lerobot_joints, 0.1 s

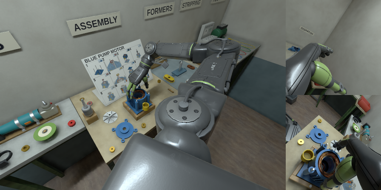R joints 80 105 -94 93 130 -73 -89, 281 -508 959, -1 1 -100, 40 92 1, 96, tips 15 -12 123, 24 106 124, 6 107 125, -10 40 66, -21 39 60. L joints 12 109 28 136 43 -73 150, 432 334 1412, 95 -26 -16, -30 -91 -29, 96, tips 15 12 123, 21 -106 124, 4 -106 125, -13 -107 122, -28 -104 102. Torso joints 456. Base. Head -65 45. Camera 54 -74 1427, 30 -64 -71, -91 -43 0
{"right_j1.pos": 80.0, "right_j2.pos": 104.5, "right_j3.pos": -94.0, "right_j4.pos": 92.8, "right_j5.pos": 130.5, "right_j6.pos": -72.6, "right_j7.pos": -89.1, "right_grip.pos": 100, "right_thumb_x.pos": 15.2, "right_thumb_y.pos": -11.9, "right_thumb_z.pos": 122.9, "right_index_x.pos": 23.7, "right_index_y.pos": 105.8, "right_index_z.pos": 123.9, "right_middle_x.pos": 6.1, "right_middle_y.pos": 106.8, "right_middle_z.pos": 125.2, "right_ring_x.pos": -10.0, "right_ring_y.pos": 40.0, "right_ring_z.pos": 66.2, "right_little_x.pos": -21.1, "right_little_y.pos": 38.7, "right_little_z.pos": 60.1, "left_j1.pos": 12.0, "left_j2.pos": 108.9, "left_j3.pos": 28.0, "left_j4.pos": 136.2, "left_j5.pos": 43.3, "left_j6.pos": -73.0, "left_j7.pos": 149.7, "left_grip.pos": 100, "left_thumb_x.pos": 15.0, "left_thumb_y.pos": 12.0, "left_thumb_z.pos": 123.1, "left_index_x.pos": 21.1, "left_index_y.pos": -105.6, "left_index_z.pos": 124.2, "left_middle_x.pos": 4.0, "left_middle_y.pos": -106.2, "left_middle_z.pos": 125.3, "left_ring_x.pos": -12.6, "left_ring_y.pos": -106.9, "left_ring_z.pos": 121.5, "left_little_x.pos": -28.2, "left_little_y.pos": -104.4, "left_little_z.pos": 102.2, "t1.pos": 455.9, "forward.pos": 0.0, "left.pos": 0.0, "turn_left.pos": 0.0, "pan.pos": -64.8, "tilt.pos": 45.4}

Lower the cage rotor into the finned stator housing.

{"right_j1.pos": 80.1, "right_j2.pos": 105.0, "right_j3.pos": -93.7, "right_j4.pos": 94.2, "right_j5.pos": 129.8, "right_j6.pos": -71.1, "right_j7.pos": -88.2, "right_grip.pos": 100, "right_thumb_x.pos": 15.2, "right_thumb_y.pos": -3.5, "right_thumb_z.pos": 123.4, "right_index_x.pos": 23.8, "right_index_y.pos": 97.2, "right_index_z.pos": 124.5, "right_middle_x.pos": 6.1, "right_middle_y.pos": 100.7, "right_middle_z.pos": 125.2, "right_ring_x.pos": -9.8, "right_ring_y.pos": 39.7, "right_ring_z.pos": 66.7, "right_little_x.pos": -21.5, "right_little_y.pos": 38.6, "right_little_z.pos": 60.7, "left_j1.pos": 12.1, "left_j2.pos": 108.8, "left_j3.pos": 28.0, "left_j4.pos": 136.2, "left_j5.pos": 43.3, "left_j6.pos": -73.0, "left_j7.pos": 149.7, "left_grip.pos": 100, "left_thumb_x.pos": 15.0, "left_thumb_y.pos": 11.9, "left_thumb_z.pos": 123.1, "left_index_x.pos": 21.1, "left_index_y.pos": -105.6, "left_index_z.pos": 124.2, "left_middle_x.pos": 4.0, "left_middle_y.pos": -106.2, "left_middle_z.pos": 125.3, "left_ring_x.pos": -12.6, "left_ring_y.pos": -106.9, "left_ring_z.pos": 121.5, "left_little_x.pos": -28.2, "left_little_y.pos": -104.4, "left_little_z.pos": 102.2, "t1.pos": 455.9, "forward.pos": -0.1, "left.pos": 0.2, "turn_left.pos": 0.0, "pan.pos": -64.8, "tilt.pos": 45.4}
